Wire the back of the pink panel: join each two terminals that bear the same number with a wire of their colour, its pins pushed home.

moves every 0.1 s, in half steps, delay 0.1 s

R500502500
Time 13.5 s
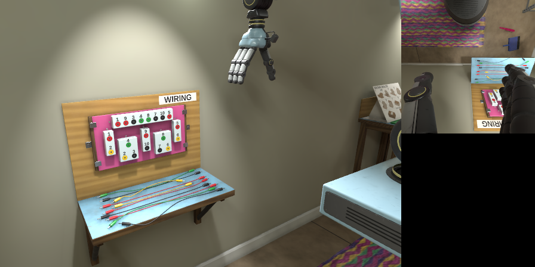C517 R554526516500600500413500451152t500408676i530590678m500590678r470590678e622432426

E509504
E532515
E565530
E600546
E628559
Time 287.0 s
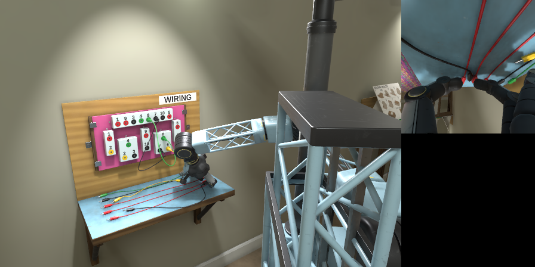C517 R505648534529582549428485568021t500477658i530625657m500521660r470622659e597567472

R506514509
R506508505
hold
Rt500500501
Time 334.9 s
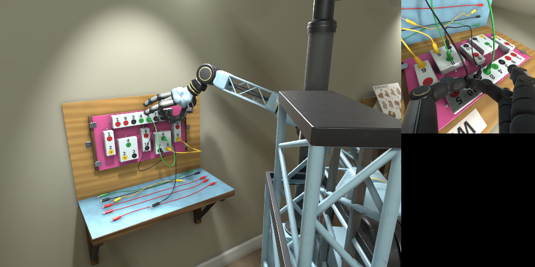C517 R460573543429568517433440456004t500483659i530595677m500511660r470595676e604564471

hold
hold
Rt500508495m500486492
Rt500501500m500499500
Rt500499500m500501500
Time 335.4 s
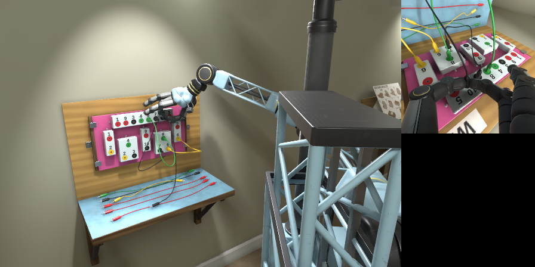C517 R460573543429568517433440456004t500483659i530595677m500511661r470595676e603564471

hold
Rt500498500m500502500
Rt500498500m500502500
Rt500495500i500502499m500505500r500502499
Rt500496500i500515491m500506500r500514492
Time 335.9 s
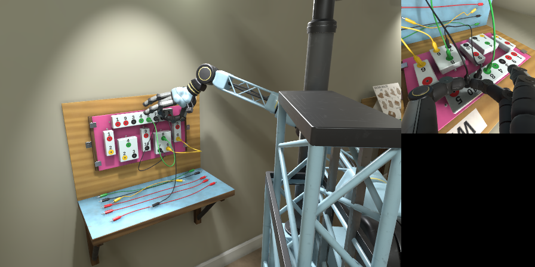C517 R460573543429568517433440456008t500481659i530595677m500513661r470595676e603564471

Rt500499499i500521488r500520489
Ri500520487r500518490
Ri500515489r500513491
Ri500506495r500511491
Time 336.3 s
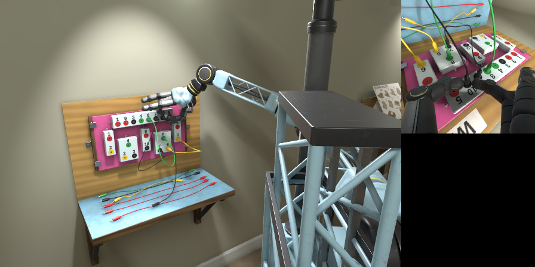C517 R460573543429568517433440456015t500479658i530616664m500518661r470614665e603564471

R502500497i500504496m500500499r500509493
R503502492i500505496
R506506489i500505496
R508508486i500505496
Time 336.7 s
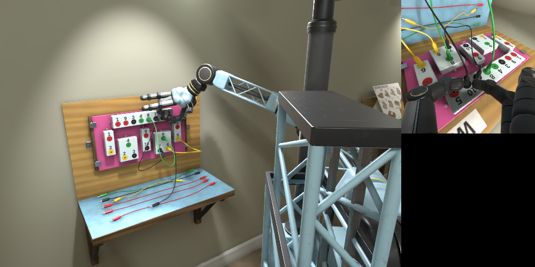C517 R460573543429568517433440456015t500479658i530618663m500518660r470625657e604564471

R509508482i500505496e499508502
R509508482
R508510483i500503497
R507508488
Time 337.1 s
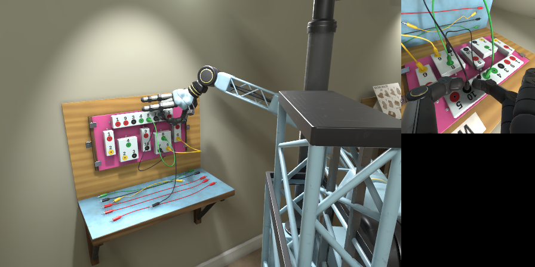C517 R462574540429568517433440456015t500479658i530622659m500518660r470624657e607565471

R504504491i500503497
Ri500504496
Ri500504496
hold
Ri500504496
R502500497t500503500i500503497m500497500
R505500494t500505500m500495500
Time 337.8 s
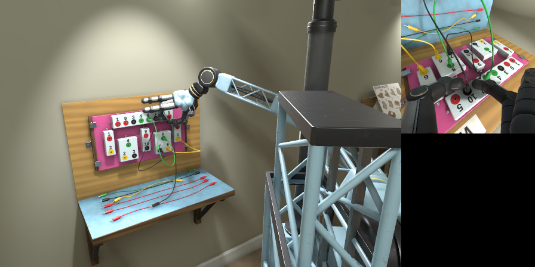C517 R462575538429568517433440456015t500479658i530622660m500518660r470624657e609565471

R505500494
Rt500504500m500495500
Rt500504500m500495500
R500502503m500495500
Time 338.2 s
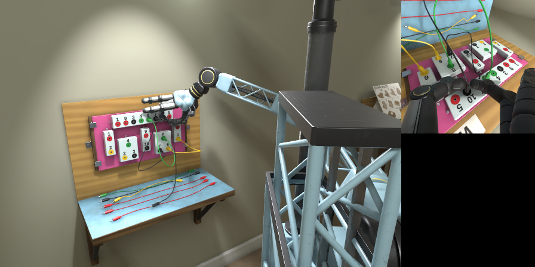C517 R462575537429568517433440456005t500484658i530621660m500513660r470624657e609565471

R498502506t500504500m500495500
R494504508t500504500m500495500
R492504511t500500499m500499500
R491504516t500506496i500501499m500490494r500498502
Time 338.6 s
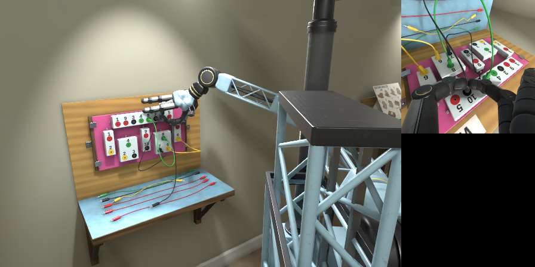C517 R462575538429568517433440456000t500487658i530621660m500509660r470624657e608565471

R489506517t500511493i500498502m500481488r500495505
R490506513t500515491i500494505m500475484r500491507
R493506512i500493506m500476485r500491507
Ri500492506r500492506
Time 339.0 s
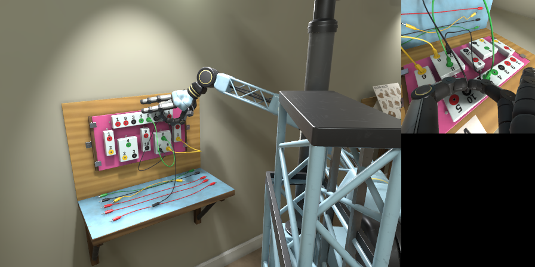C517 R461575539429568517433440456000t500487656i530618663m500508658r470619662e606565471

Ri500494505m500477486r500492505
Ri500495503r500492505
Rr500492505
R495502514r500492505
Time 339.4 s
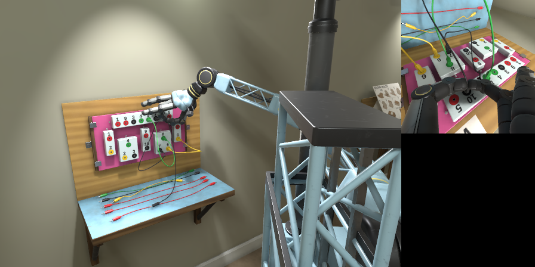C517 R461575539429568517433440456000t500487656i530610669m500508658r470609669e607565471

R495498514r500492505
R490496513
R487498510e462504504
R486502509e461508505
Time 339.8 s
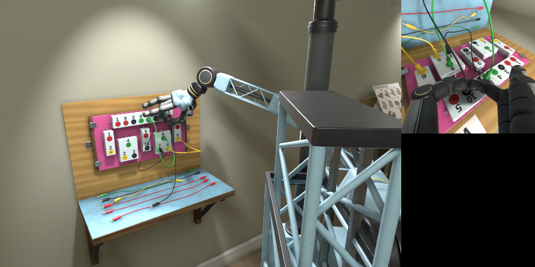C517 R461575539429568517432440457000t500487656i530602674m500507658r470600674e606565471

R487508510
R490512513
R495516516
R499514517
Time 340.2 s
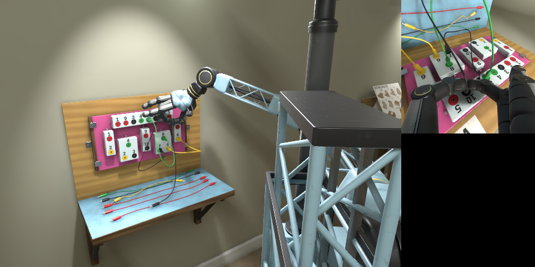C517 R460575539429568518433440457000t500487655i530602674m500507657r470599675e606566472

R503512520
R503508520
R501502518
R499500514
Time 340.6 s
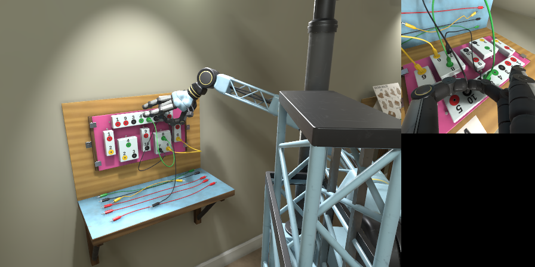C517 R461576539428568517433440456000t500488655i530602674m500508657r470599675e607566472

R496502509
R497506508
R495506506
hold
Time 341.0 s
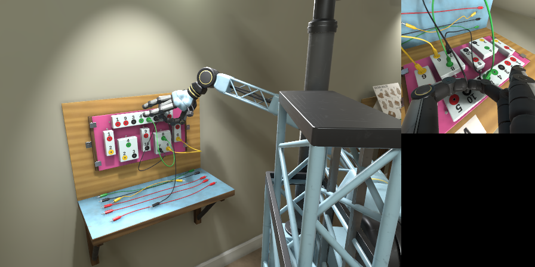C517 R461575539429568517433440456000t500488656i530602674m500508658r470599675e607566471

hold
R498506506t500512494i500507495m500480488r500502498
R501504506t500503498i500508495m500493495r500512493
R504504501t500493502i500516489m500508501r500520487
R510500497t500489503i500522483m500513502r500521485
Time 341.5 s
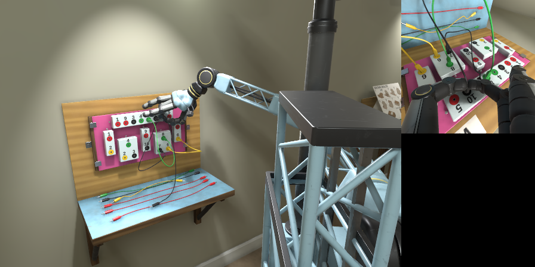C517 R461575539429568517433440456000t500488656i530604673m500508658r470602673e607565471

R521496489t500488503i500515488m500514503r500513490e499504502
R534488478t500493501r500509493
R547486468502496501500i500505496m500503501
R556484460503492500500
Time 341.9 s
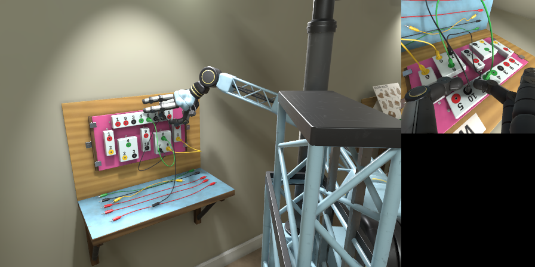C517 R464574537429568517433440456021t500477658i530620661m500522660r470623659e611566471

R560490445506486499500e546504492
R558496434510480497500e549514492
R549506422512472497500r500502498e542522494
R536516417514468495500t500501500m500499500e531524496
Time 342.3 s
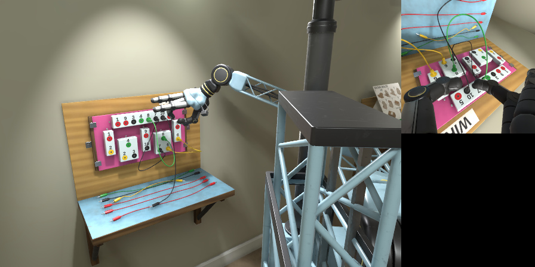C517 R475572527428568514436443448022t500476658i530624657m500522660r470623658e624566468

R524528413515464497500e520530500
R515540414515462497500e513536503
R507548418516462495500e500540507
R498558423516462495500e490544510
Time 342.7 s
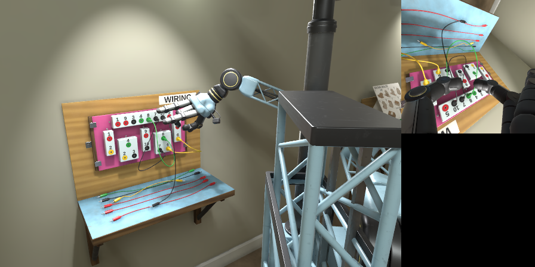C517 R480577510427568505450451429021t500477658i530625657m500521660r470623659e633573467

R489568429516462495500e480544513
R484574435515462497500e471546515
R476578442515462497500e465548516
R473582449516464495500e457546517
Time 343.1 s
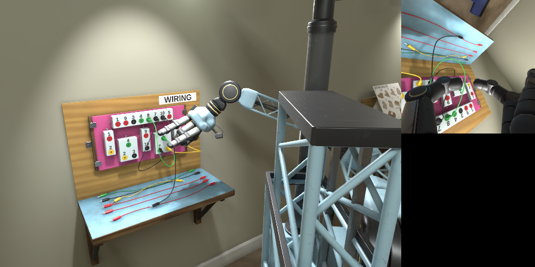C517 R479590495429570495469463413020t500477658i530625657m500521660r470623659e634582468

R469584459516464495500e448546518
R465582466516464495500e444540518
R464582478517464498500
R461582485518464496500e435536516
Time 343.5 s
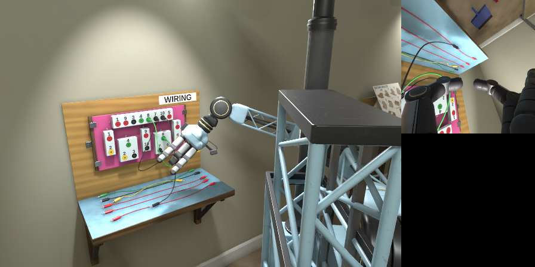C517 R472606486434574486492474404020t500477658i530625657m500521660r470623659e627592471

R460572497518464496500e428530515
R458570506516464495500e421524515
R459562517515466497500e419518514
R461554521515468497500e419516511
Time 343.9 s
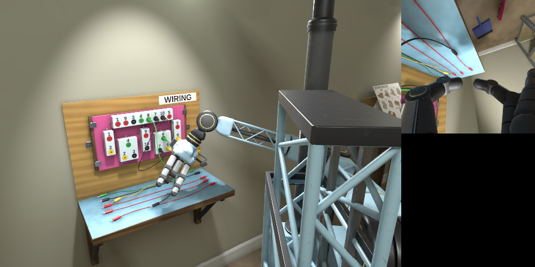C517 R464622485440577478517486402020t500477658i530625657m500521660r470623659e616599473

R467540523515472497500e426506509
R475530523514478498500e435504506
R484522518508486499500e455500503
R490512513506490499500e463500502
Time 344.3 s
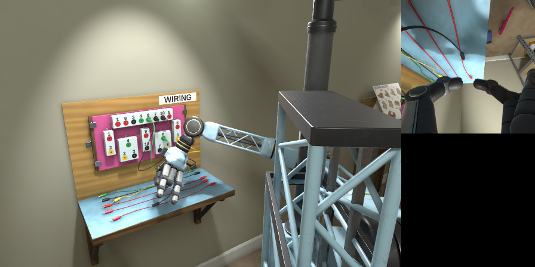C517 R457631489447581474537495407020t500477658i530625657m500521660r470623659e604602475

R497506508e473496502
hold
R501500498
hold
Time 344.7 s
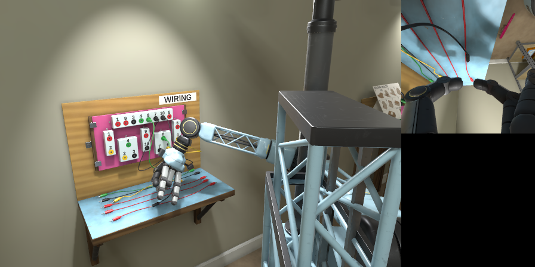C517 R455632491449582474541497409020t500477658i530625657m500521660r470623659e601602475

R501504498
R500516497
R497534498
R494552495e484530498
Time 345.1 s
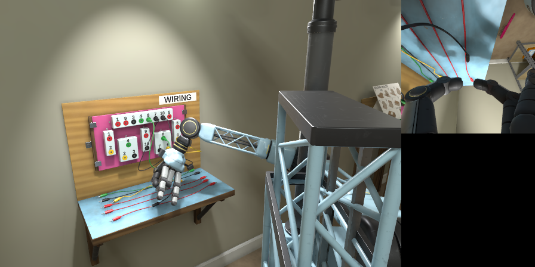C517 R455633491448582474541497409020t500477658i530625657m500521660r470623659e601602475

R492560494e482538497
R494560495e482536497
R495552496
R501540496
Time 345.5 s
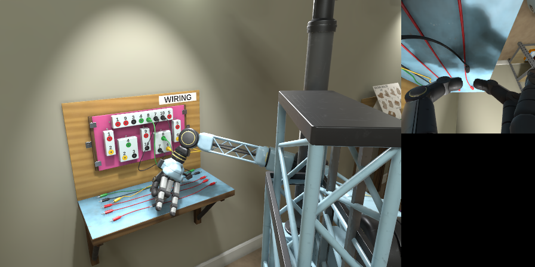C517 R454644490448582474541497409020t500477658i530625657m500521660r470623659e600608474

R503526492
R507512488
R508506483
R511502483500502500500
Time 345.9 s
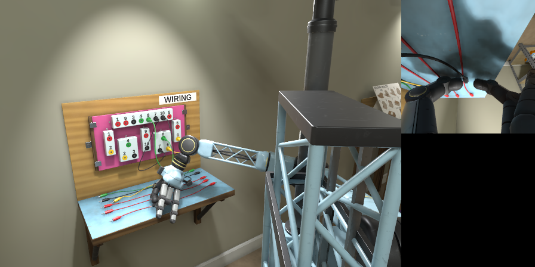C517 R454651489448582474541497409020t500477658i530625657m500521660r470623659e601611474

R509502484e498508499
R506504492
R501508498
R500508503
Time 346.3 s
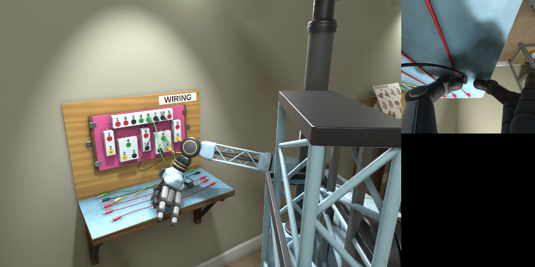C517 R455651486448582475540497409020t500477658i530625657m500521660r470623659e603612474

R500510503
Rt500499501
Rt500498502
hold
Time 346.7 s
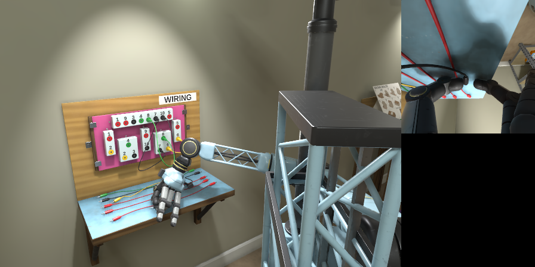C517 R455652486448582475540497409019t500479656i530625657m500521660r470623659e603612474

Rt500497502
hold
Rt500496503
Rt500497503m500499500r500502498
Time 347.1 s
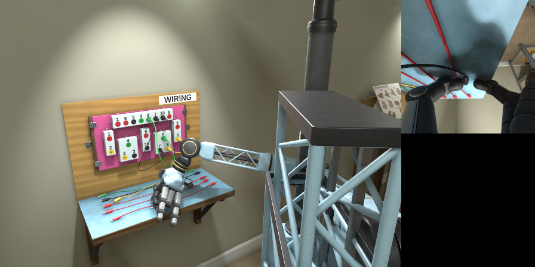C517 R455652486448582475541497409019t500478657i530625657m500521660r470623659e603612474

R501508506t500502502m500496500
R499508512t500503501m500495500
R499508512t500503501m500495500
R501506508t500502502m500495500
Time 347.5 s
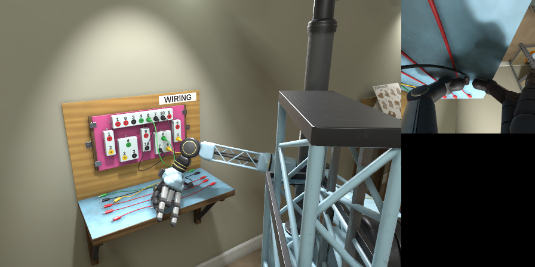C517 R454652487448582475541497409013t500481656i530625657m500518660r470622659e602612474

Rt500501502m500495500
Rt500498502m500499500
Rt500503498i500497502m500489494r500501499
R503504502t500509495i500494505m500480488r500497502
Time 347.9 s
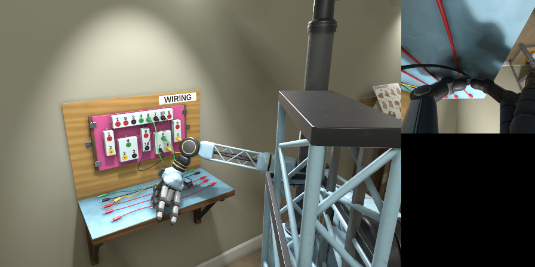C517 R454652488448582475541497409006t500485657i530625657m500514661r470622660e602612474

R503496502t500513492i500493506m500475483r500494505
R506486502i500492506r500492506
R508472503t500514492i500492506m500475483r500494504e488486503
R511460506t500511494i500492506m500480488r500495503e488484503
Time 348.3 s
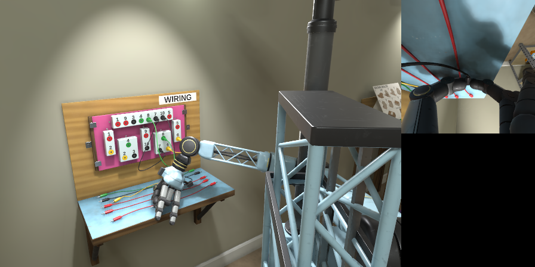C517 R455651488448582475540497409005t500485657i530617663m500513660r470614666e602611474

R511462506t500507496i500492505m500485491r500497502
R509472504t500506497i500492505m500487493
R506484502i500492505r500503498
Ri500492505
